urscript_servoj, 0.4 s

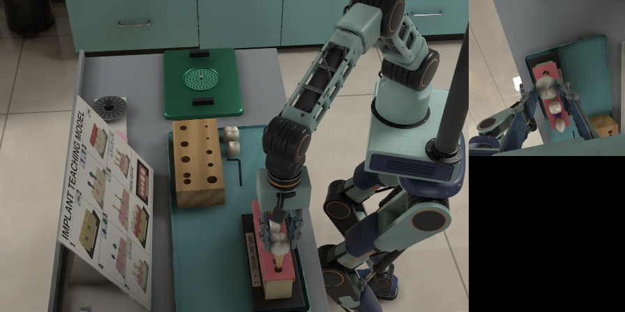R joints -63 35 7 72 -4 72 -38, 257 535 180, 0 0 -100, 95 31 0, 40. Torso joints 332. Camera 155 1427 1318, 15 -69 -71, -98 -21 0
servoj([-1.0911, 0.6155, 0.1277, 1.2620, -0.0770, 1.2644, -0.6651])
rq_move(181)
set_torso([0.332])

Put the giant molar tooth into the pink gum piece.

servoj([-1.0892, 0.6383, 0.1293, 1.3094, -0.0825, 1.1938, -0.6594])
rq_move(197)
